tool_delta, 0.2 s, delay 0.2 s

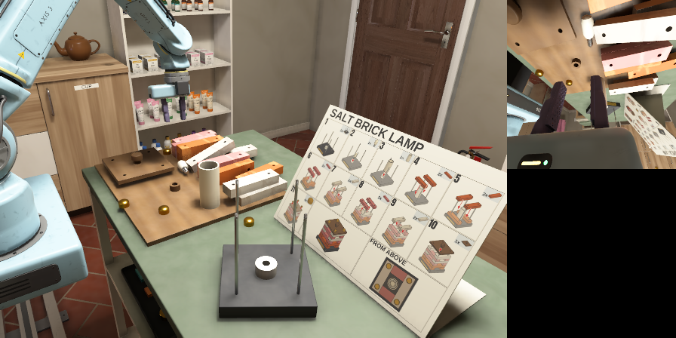R -193 366 1021, 7 98 -18, 86 3 51, 35. Base. Camera 544, 1 46 89, 100 -2 0

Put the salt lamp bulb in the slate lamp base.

R550509541502498524500
